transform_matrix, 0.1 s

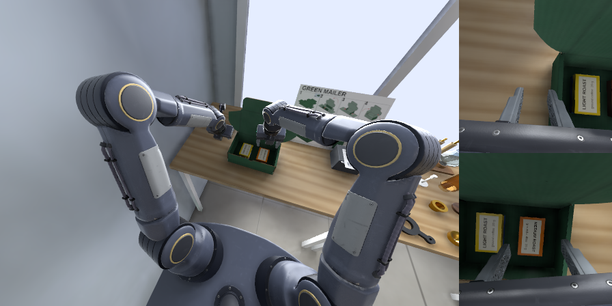R 551 8 903, 24 -2 -97, 14 -99 5, 74. L 546 222 894, 49 0 -87, -1 -100 0, 35. Base. Camera 44 25 1446, 58 20 -79, 32 -95 0
right matrix: 0.962 0.136 0.235 0.551 0.145 -0.989 -0.021 0.008 0.230 0.054 -0.972 0.903; gripper: 0.074
left matrix: 0.874 -0.014 0.485 0.546 -0.013 -1.000 -0.005 0.222 0.485 -0.002 -0.874 0.894; gripper: 0.035
base: 0.000 0.000 0.000

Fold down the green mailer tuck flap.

right matrix: 0.875 0.389 0.288 0.549 0.420 -0.906 -0.052 -0.001 0.240 0.166 -0.956 0.943; gripper: 0.050
left matrix: 0.851 -0.022 0.525 0.554 -0.019 -1.000 -0.012 0.179 0.525 0.000 -0.851 0.876
